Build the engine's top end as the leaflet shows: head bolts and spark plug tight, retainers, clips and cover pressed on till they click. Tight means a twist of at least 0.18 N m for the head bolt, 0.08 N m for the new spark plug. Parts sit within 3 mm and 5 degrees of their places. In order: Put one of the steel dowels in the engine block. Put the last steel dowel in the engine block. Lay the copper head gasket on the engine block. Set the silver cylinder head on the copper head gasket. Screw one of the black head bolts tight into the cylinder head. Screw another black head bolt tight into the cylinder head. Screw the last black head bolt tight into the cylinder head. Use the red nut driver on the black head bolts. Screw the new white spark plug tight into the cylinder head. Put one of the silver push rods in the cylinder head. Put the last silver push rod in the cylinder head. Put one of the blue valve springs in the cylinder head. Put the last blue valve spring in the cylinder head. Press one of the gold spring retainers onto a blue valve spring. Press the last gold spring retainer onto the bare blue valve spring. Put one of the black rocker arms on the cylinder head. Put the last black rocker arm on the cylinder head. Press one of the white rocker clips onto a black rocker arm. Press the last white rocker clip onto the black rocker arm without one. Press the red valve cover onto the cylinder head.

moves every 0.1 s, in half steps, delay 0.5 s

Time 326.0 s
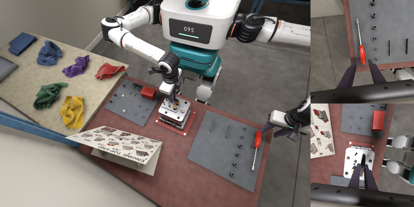C561 R501667342500600500549500587013e443592390 L613690297500600500410500544044e659614356

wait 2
R500498500
R500488500
R500476500
R500462500
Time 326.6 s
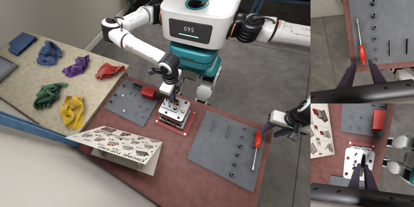C561 R501667342500600500549500587013e443592390 L613690297500600500410500544044e659614356

R495454504500498500540
R465464524501488502540
R434482545500476500540
R414512558502462499540e421510565
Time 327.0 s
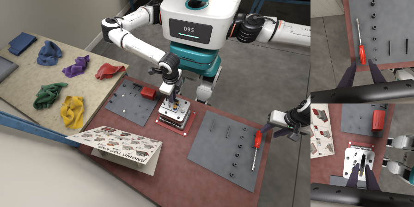C561 R501666342500600500549500587020e443591391 L613690297500600500410500544044e659614356

R404538563502450499540
R406548564501446502540
R406548564501446502534
R405550567503444500500
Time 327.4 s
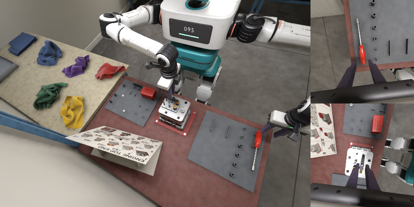C561 R496658346499600500543501590020e437588397 L613690297500600500410500544044e659614356

R408552570501444502500
R413552574501446504500e457532603
R418552577500446507500e469528604
R426554581497444510500e476534614
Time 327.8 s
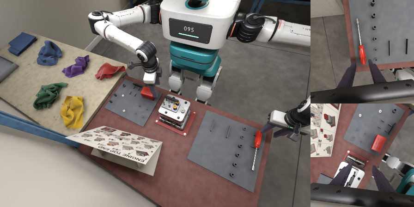C561 R475665360500600499507501600091e419596415 L613690297500600500410500544044e659613356

R433558586494444512500e488534622
R439560589492444513500
R450562586493446510500
R464570575493452508500
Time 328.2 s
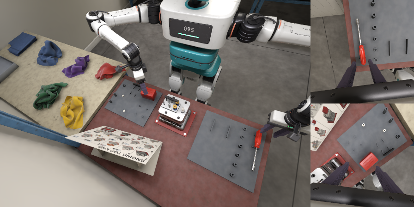C561 R455677376499600499466501594094e409604438 L613690297500600500410500544044e659613356

R478576560493462508500
R490570540495476506500
R501558524497488502500
R502540513500496500500
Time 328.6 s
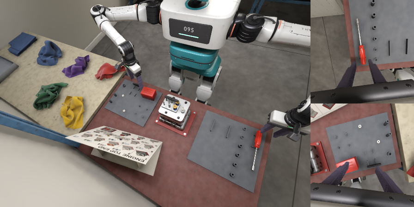C561 R443688392493599493433501574094e408610460 L613690297500600500410500544044e659614356

R502522509
R501510504
hold
hold
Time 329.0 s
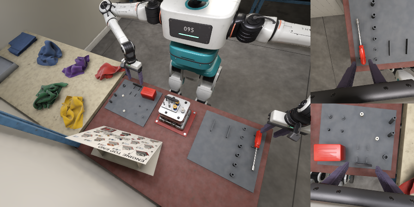C561 R437706406491598485414500551094e414617482 L613690297500600500410500544044e659614356

hold
R498516497
R495532496
R496532498500498500500
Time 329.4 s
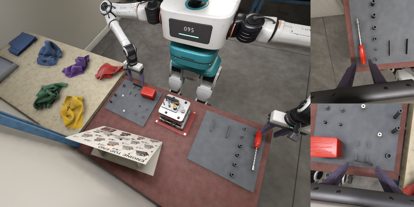C561 R438710408491598485414500550094e414617482 L613690297500600500410500544044e659614356

R499522498500498500463
R500510500
hold
hold
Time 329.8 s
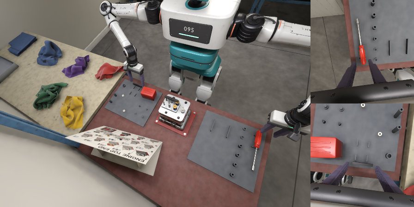C561 R437714408491599485414500550094e413618480 L613690297500600500410500544044e659614356

hold
hold
R500498500
R500488500
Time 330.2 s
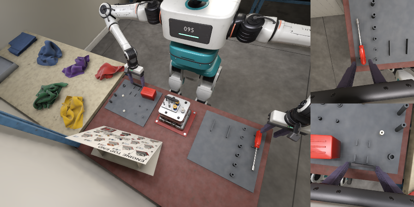C561 R437717408491599485413500550094e412618478 L613690297500600500410500544044e659614356

R499478498502504499500
R499464496508522494500
R498456491516540488500
R498464481523552480500e480486445
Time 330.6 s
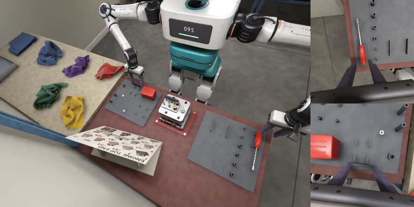C561 R437717408491599485413500550077e412618478 L613690297500600500410500544044e659614356

R499478473525560476500e481486432
R499488466522564473500e485490441
R501496462517564469500
R500496457512564466500
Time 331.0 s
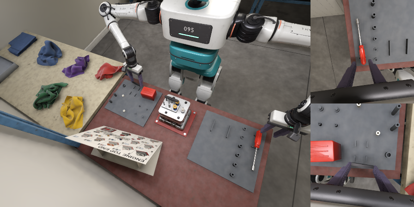C561 R437709407494600492422501563077e412617477 L613690297500600500410500544044e659614356

R502498456509564466500
R501498454505564466500
R500496450499564466500
R498494448495564466500
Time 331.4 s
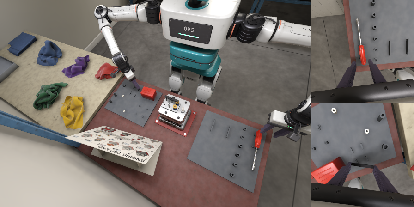C561 R437706399515599507460500592077e408615464 L613690297500600500410500544044e659614356

R496494448492564466500
R493496445487564467500
R490498444481564469500
R492502446478564471500
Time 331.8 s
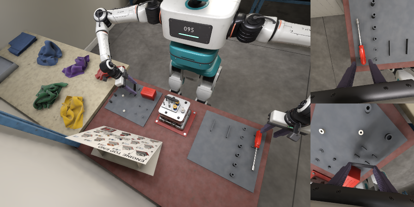C561 R437705389543590496509500600077e408617462 L613690297500600500410500544044e659614356

R490510450475564474500
R489526463477556480500
R490542477479546486500
R494544489488526494500
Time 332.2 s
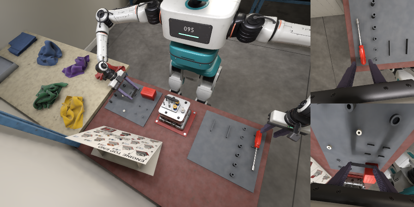C561 R435705377554576464555500583077e409620468 L613690297500600500410500544044e659614356

R499536498497508500500
R503520500
hold
hold
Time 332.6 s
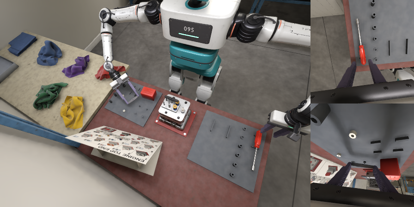C561 R433710368543558431585500553077e411624473 L613690297500600500410500544044e659614356

hold
hold
R501500502500500500514
R501500502500500500512
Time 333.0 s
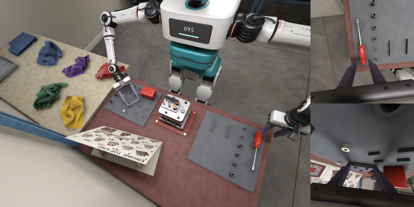C561 R432715368541558429587500550077e411627472 L613690297500600500410500544044e659614356

hold
hold
hold
hold
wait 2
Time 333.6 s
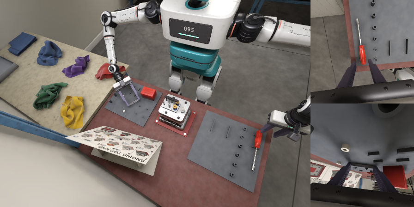C561 R433715368541558429587500550090e411627473 L613690297500600500410500544044e659614356

Re504510509
hold
R500500500e507516512
Re508518514
Re508516514
Re507516510
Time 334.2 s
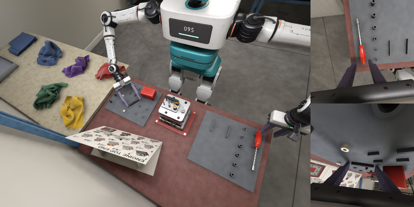C561 R433715368541558429587500550089e412628473 L613690297500600500410500544044e659614356

Re508518511
Re508518511
Re508518511
Re511522512
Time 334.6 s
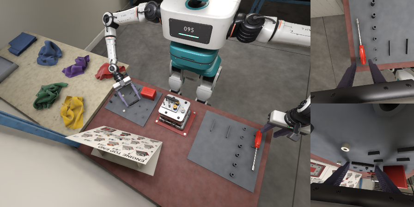C561 R433715368541558429587500550089e413631476 L613690297500600500410500544044e659613356

Re511522512
Re514526512
Re515528514
Re517528512
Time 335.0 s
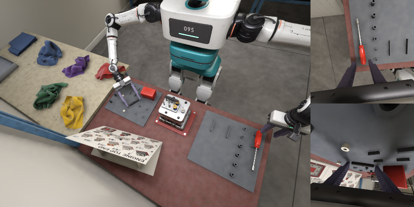C561 R433715368541558429587500550089e415635478 L613690297500600500410500544044e659614356

Re518532511
Re522536513
Re527542512
Re530546510
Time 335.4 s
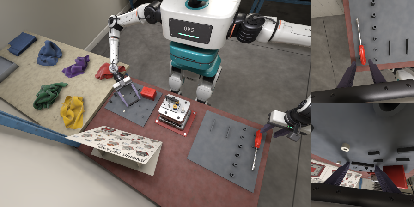C561 R433715368541558429587500550089e418640481 L613690297500600500410500544044e659614356

Re535550506
Re538552504
Re543556500
Re546558495
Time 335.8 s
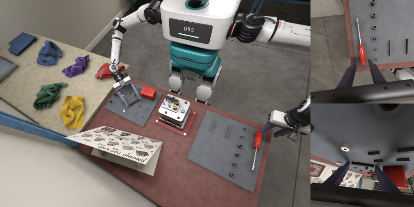C561 R433715368541558429587500550089e423648484 L613690297500600500410500544044e659614356

R500496500e544550492
R500486500e522524496
R499478498504506502500e500496507
R494484499516526508500e493478523
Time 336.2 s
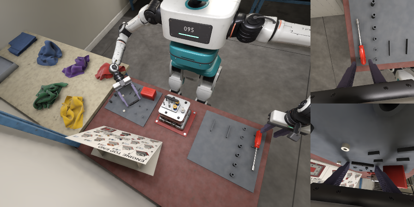C561 R433715368541558429587500550089e432660485 L613690297500600500410500544044e659614356

R493492500527546509500e510492523
R492496499533556510500e521518501
R487498500536560508460
R486498501535562503460e507538450
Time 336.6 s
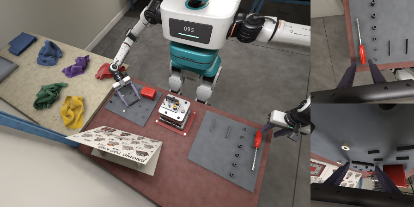C561 R433713368541558429587500550089e437666484 L613690297500600500410500544044e659614356

R488498504537562499460e506544422
R491498504536562495500
R496498505537562492460
R502500506538562487473e481508392
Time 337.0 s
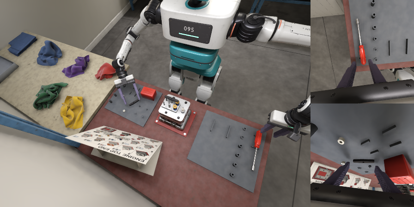C561 R431711368512574434599499517089e439667485 L613690297500600500410500544044e659613356

R504498505534562482500e464484399
R505496506531560479500e462472413
R509496506529560475500e468470424
R510498503523554475500e475472441
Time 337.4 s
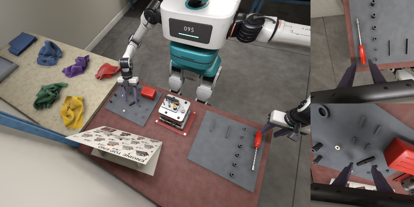C561 R429710369487590457595499470049e440676465 L613690297500600500410500544044e659613356

R510498500517546477500e483476461
R506498498509526486500e490484480
hold
hold
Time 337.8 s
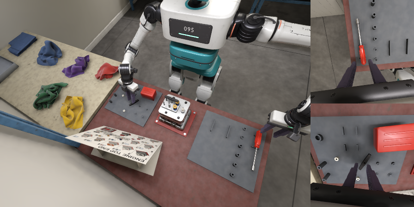C561 R430710370488598488571500430026e433671446 L613690297500600500410500544044e659614356

R500500500500500500500
R500504500
R502522499e493498508
R502540499e490492513
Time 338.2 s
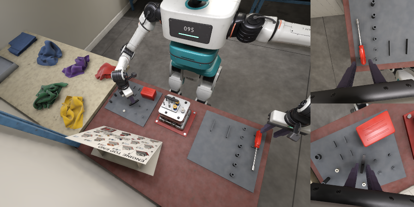C561 R432709370500600500550500413026e430668440 L613690297500600500410500544044e659613356

R499536498e491492512
R500522500500498500474e493494508
R500510500e495496504
hold
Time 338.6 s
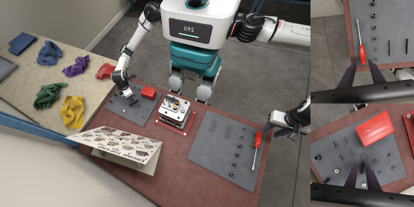C561 R432711370500600500550500413026e430668441 L613690297500600500410500544044e659614356

hold
R502498499
R502482499e488488501
R503462498500498500500e475470497
